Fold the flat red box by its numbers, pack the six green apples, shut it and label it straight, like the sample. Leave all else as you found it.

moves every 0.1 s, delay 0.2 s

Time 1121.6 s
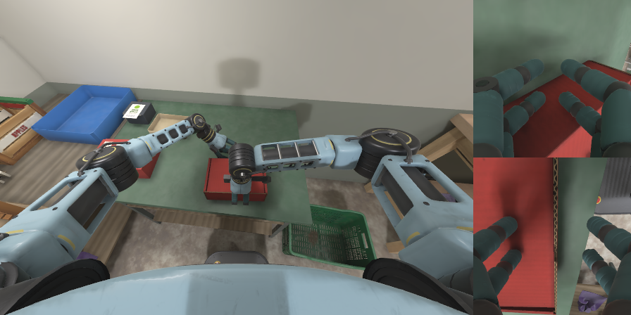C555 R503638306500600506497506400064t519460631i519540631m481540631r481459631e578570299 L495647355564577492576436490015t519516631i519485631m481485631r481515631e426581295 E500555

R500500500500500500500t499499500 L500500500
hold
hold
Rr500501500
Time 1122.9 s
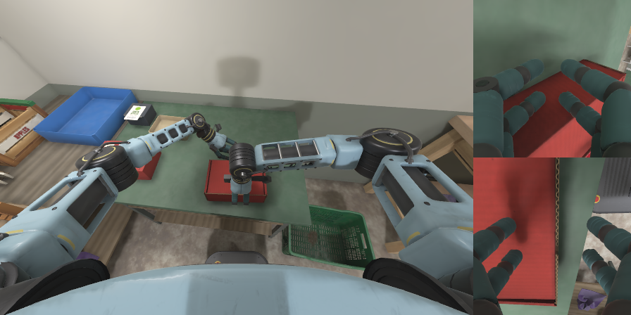C555 R503637306500600505497505400064t518459631i519540631m481540631r481460631e578568298 L495646354564577492576436490015t519516631i519485631m481485631r481515631e426579294 E500555

R500475500e500475500 L500474499e503475500
R501481500e499477499 L500480499e506477500
R501489499 L500488498e506485500
hold
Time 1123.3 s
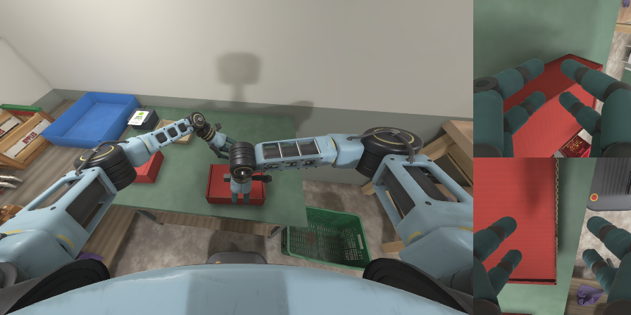C555 R503636306500600505497505400064t519460631i519540631m481540631r481460631e578568298 L495646354564577492576436490015t519516631i519485631m481485631r481515631e426579294 E500555

hold
R500499499
hold
hold
B500501499
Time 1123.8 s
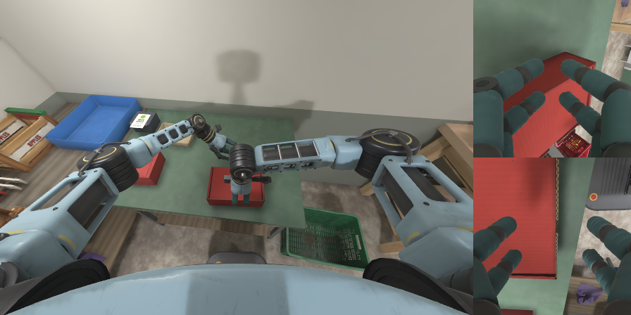C555 R503638306500600505497505400064t519460631i519540631m481540631r481460631e578570298 L495647354564577491576436490015t519516631i519485631m481485631r481515631e426581294 E500555

B501505491
B504511476
B506519461
B508525448
B510530439
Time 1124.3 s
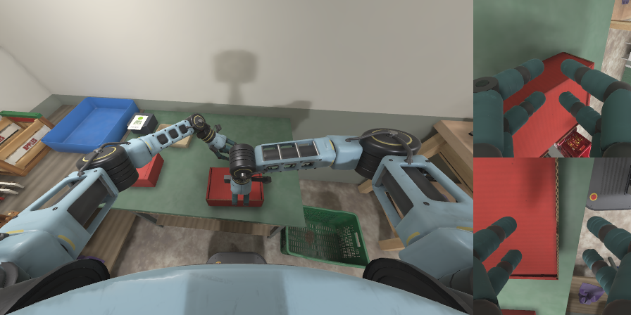C555 R503638306500600506497506400064t519460631i519540631m481540631r481460631e578570298 L494647355564577492576436490015t519516631i519485631m481485631r481515631e426581296 E500555

B512533433
B512534430
B512532432
B511530437
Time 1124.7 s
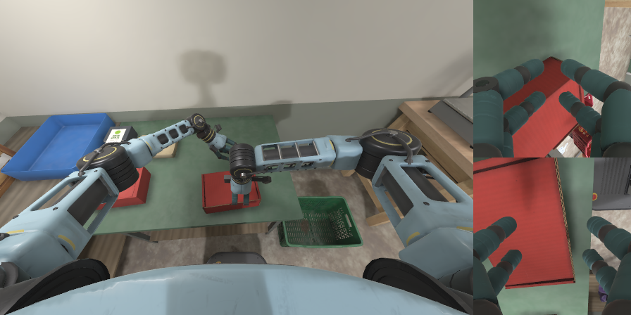C555 R503638306500600505497505400064t519460631i519540631m481540631r481460631e579570297 L495647354564576492576436490015t519516631i519485631m481485631r481515631e427581297 E500555

B509526446
B507520458
R501499498 B504513473
B501506489
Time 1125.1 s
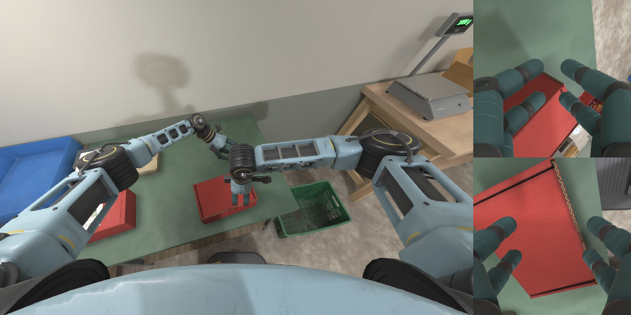C555 R504638306500600505497505400064t519460631i519540631m481540631r481460631e579570297 L495647354564576491576436490015t519516631i519485631m481485631r481515631e427580295 E500555

hold
hold
hold
hold
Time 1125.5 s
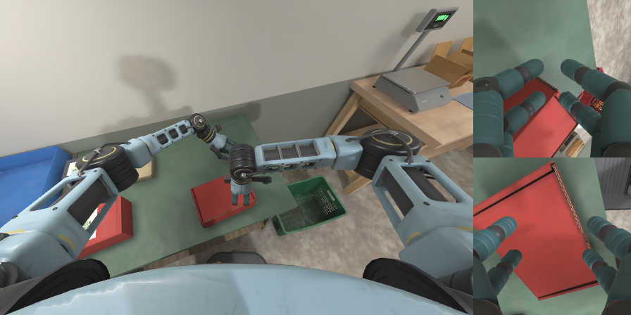C555 R503638306500600505497505400064t519460631i519540631m481540631r481460631e579570298 L495647354564577492576436490015t519516631i519485631m481485631r481515631e426580294 E500555

hold
hold
hold
hold
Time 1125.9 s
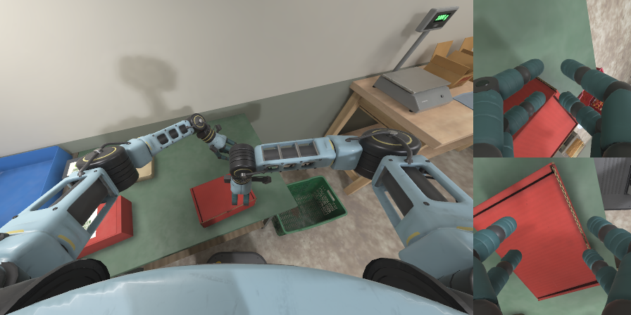C555 R503638306500600505497505400064t519460631i519540631m481540631r481460631e578570298 L495647354564576491576436490015t519516631i519485631m481485631r481515631e426580294 E500555

R502499504500497500500t500503500i500498500m500498500r500503500 L489495514505491503500
R503499509500495500500t500504500i500494500m500494500r500506500 L477492532510481506500m500499500
R504499512499493500500t500504500i500495500m500495500r500505500 L466488548515472508500
R504500513499493500500t500504500i500494500m500494500r500506500 L461486555518468509500i500499500r500501500
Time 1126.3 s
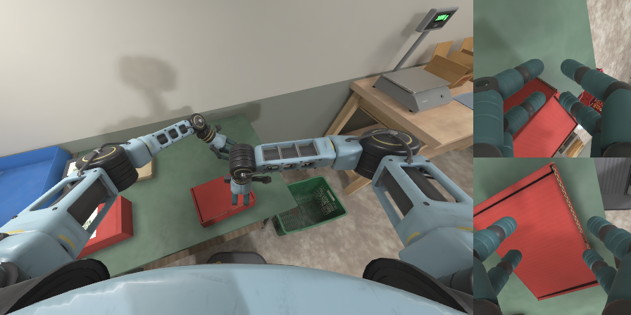C555 R503638307500600505499505400062t519461631i519540631m481540631r481460631e578569298 L493647357563578497577437492015t519516631i519485631m481485631r481515631e423579294 E500555

R504499513499492500500t500509499i500487498m500487498r500513498 L460481557521467507500m500499500
R505499513500492500500t500505500i500495500m500495500r500505500 L462474557523468505500t500501500m500499500
R505499513500492500500t500502500 L467462553525472499500r500501500
R505499513499493500500t500505499i500493499m500493499r500507499 L472451548527477493500i500499500m500499500
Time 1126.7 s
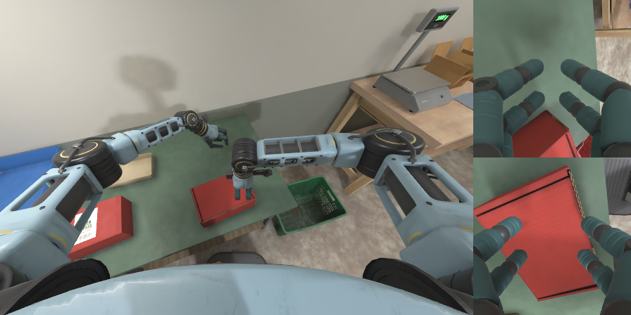C555 R505638311500600504507504400046t519468631i519530630m481530631r481470631e580568298 L480642376549580534583445509015t519516631i519484631m481484631r481516631e416574294 E500555

R505499513499493500500t500504500i500498500m500498500r500502500 L474443543528481489500t500501500
R505499513499493500500i500494499m500494499r500506499 L474439537528484486500m500499500r500501500
R505500513500492500500t500503501i500499501m500499501r500501501 L470436526526488482500
R505500513500492500500t500502500i500496500m500496500r500504500 L464436513524493478500t500501500i500499500m500499500r500501500
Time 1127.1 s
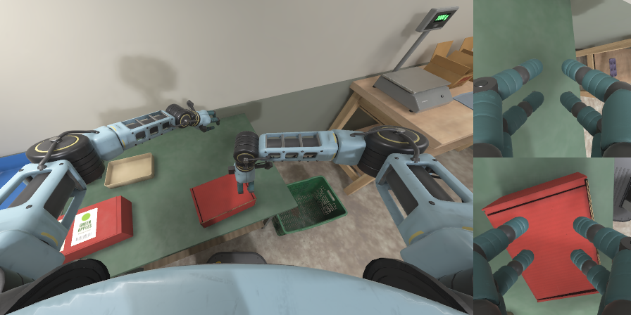C555 R506638316499600503516503401037t519473630i519526630m481526630r481474630e580568298 L469626394540562568576436514017t519517631i519483631m481483631r481516631e410569292 E500555

R505499513500492500500t500508499i500489498m500489498r500511498 L455440500522496476500
R504499513499493499500t500505500i500496500m500496500r500504500 L447450491519497476500t500501500i500499500m500499500r500501500
R504499513499493499500i500498501m500498501r500502501 L439474484511494481500
R505499513499492500500t500502500i500498500m500498500r500502500 L434498481502491487500t500501500i500499500m500499500r500501500
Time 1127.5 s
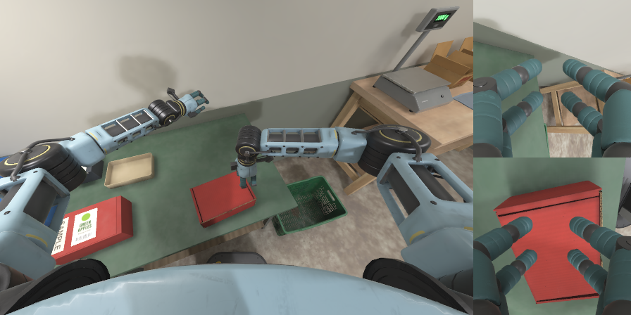C555 R508638321499600502525502403026t519477630i519520630m481520630r481480630e580567298 L456605399544531584557418500019t519518631i519483631m481483631r481517631e398572283 E500555

R505499513500492500500t500507498i500489497m500489497r500511497 L431515479495489491500
R506499513500492500500t500504500i500496500m500496500r500504500 L431522478492488493500
R506499514500493500500t500503501i500498501m500498501r500502501 L431525475492488494500
R505499513499493500500t500498501i500503502m500503502r500497502 L432526472492488494500t500501500i500499500m500499500r500501500
